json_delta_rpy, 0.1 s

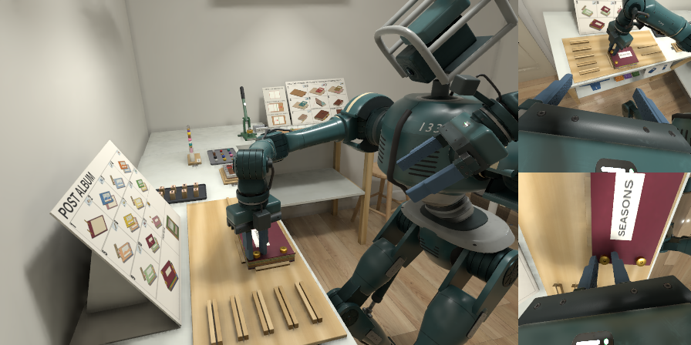R 520 -20 846, 0 0 -100, -99 -10 0, 25. L 326 198 1065, 56 -50 -66, -63 -77 4, 110. Base. Camera 737 539 1269, -36 -86 -36, -91 40 -4

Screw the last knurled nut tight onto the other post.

{"right": {"rotation": {"roll": 0.0, "pitch": 0.0, "yaw": 12.2}}}
